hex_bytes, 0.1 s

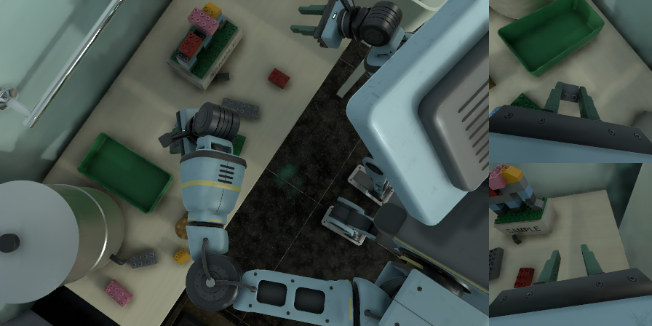R 127 934 439, -74 58 33, 40 0 92, 41. L -182 957 138, -57 82 -8, -14 0 99, 31. Base. Camera 1014, -1 100 9, 100 1 0

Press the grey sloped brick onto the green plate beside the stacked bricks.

800800800800800800A1B7F78087B377C8028B8FFD800800800
